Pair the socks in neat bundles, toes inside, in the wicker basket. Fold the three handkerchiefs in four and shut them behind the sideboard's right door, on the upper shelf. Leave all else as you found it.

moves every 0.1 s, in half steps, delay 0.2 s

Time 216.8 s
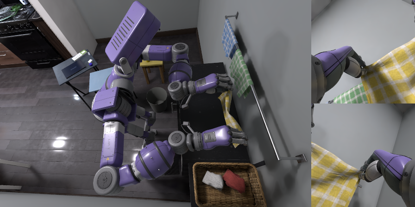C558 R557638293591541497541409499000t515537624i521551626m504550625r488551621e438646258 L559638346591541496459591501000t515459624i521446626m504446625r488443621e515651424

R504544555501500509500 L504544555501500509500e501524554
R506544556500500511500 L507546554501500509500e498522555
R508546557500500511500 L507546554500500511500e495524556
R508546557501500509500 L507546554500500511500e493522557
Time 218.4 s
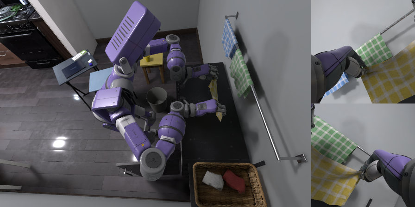C558 R559674340577564497564423498000t515537624i521551626m504550625r488551621e482644274 L562674393577564497436577503000t515459624i521446626m504446625r488443621e503666472

R506546530499500508500 L506546530501500509500
R505548521502500507500 L504546523501500509500
R506550511502500507500e518514515 L506548513501500509500
R507550505501500509500 L507552505501498509500
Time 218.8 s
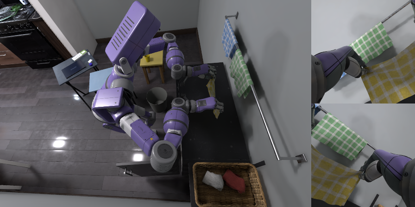C558 R560684347573568497568427498000t515537624i521551626m504550625r488551621e489648280 L563684400573569497432573503000t515459624i521446626m504446625r488443621e498668478

R506544500501500509500 L506546500501500509500e500510496
R505536498500500506500 L507536498500500506500e500506496
R503520499 L504520500e500504496
hold
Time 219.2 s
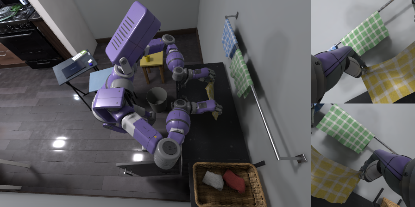C558 R562694348569573497573431497000t515537624i521551626m504550625r488551621e491651282 L564694401568573497427568503000t515459624i521446626m504446625r488443621e497671478

hold
hold
hold
hold
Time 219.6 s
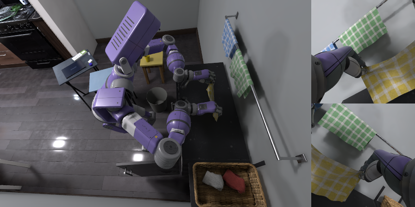C558 R562696348568573497573432497000t515537624i521551626m504550625r488551621e491651282 L564696401568573497427568502000t515459624i521446626m504446625r488443621e497671478

R503502499501500503500
R509508499 L506506500501500503500
R514514497500500504500 L514516501500500504500
R514524497500500506500 L516526502500500506500
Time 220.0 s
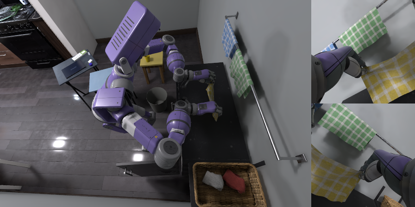C558 R562697348568574497574432497000t515537624i521551626m504550625r488551621e491651282 L565696401568574497426568503000t515459624i521446626m504446625r488443621e497671477

R510530497501500509500 L508530501501500509500
R496532500501500509500 L496532500501500509500
R480532501501500509500 L481532499501500509500
R474530501500500506500 L473530503502500507500
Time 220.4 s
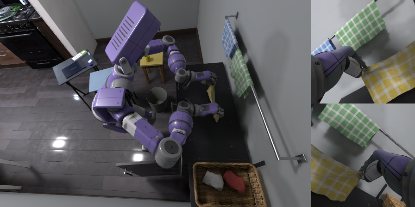C558 R564703348563578498578437497000t515537624i521551626m504550625r488551621e492653283 L566703402563577498423563503000t515459624i521446626m504446625r488443621e497673477

R472530500500500504500e498508499 L473528503500500506500e493506506
R471528502500500504500 L473530503e494506504
R471528502500500504500 L471528502500500504500
R471526502500500504500 L470526501
